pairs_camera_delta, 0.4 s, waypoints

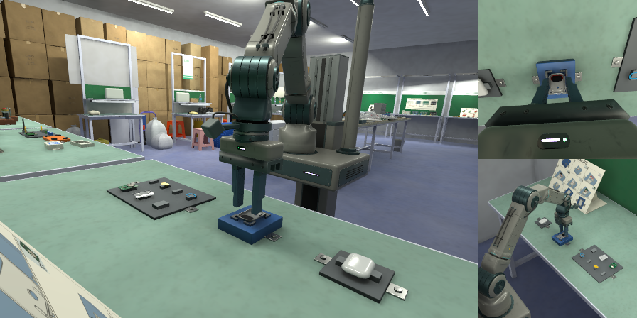R 16 82 490, -4 97 22, -75 -18 64, 34. Camera 240, 3 -98 -22

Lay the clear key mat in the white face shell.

position x=-66 y=-29 z=+30 rotation rx=-0.1 ry=+0.0 rz=+0.0 grip=+2
